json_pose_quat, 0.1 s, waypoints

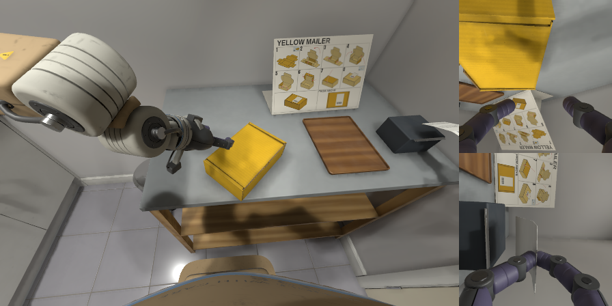R 355 -665 972, 100 9 -1, 1 0 100, 0, tips 0 -5 145, 0 5 146. L 416 -2 979, 59 -44 -68, 62 78 4, 52, tips 0 38 146, 0 -30 147. Base. Head -5 52. Camera 100 -9 1304, 62 -5 -79, -8 -100 0
{"right": {"position": [0.355, -0.665, 0.972], "rotation": [0.474, 0.478, 0.524, 0.522], "gripper": 0.000, "thumb": [0.000, -0.005, 0.145], "index": [0.000, 0.005, 0.146]}, "left": {"position": [0.416, -0.002, 0.979], "rotation": [0.384, 0.309, 0.862, -0.117], "gripper": 0.052, "thumb": [0.000, 0.038, 0.146], "index": [0.000, -0.030, 0.147]}, "base": [0.000, 0.000, 0.000], "head": [-0.079, 0.901]}

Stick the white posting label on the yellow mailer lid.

{"right": {"thumb": [0.000, 0.019, 0.129], "index": [0.000, -0.033, 0.119]}, "left": {"position": [0.415, -0.002, 0.980], "rotation": [0.380, 0.314, 0.861, -0.122], "gripper": 0.037, "thumb": [0.000, 0.030, 0.146], "index": [0.000, -0.022, 0.147]}, "head": [-0.063, 0.898]}
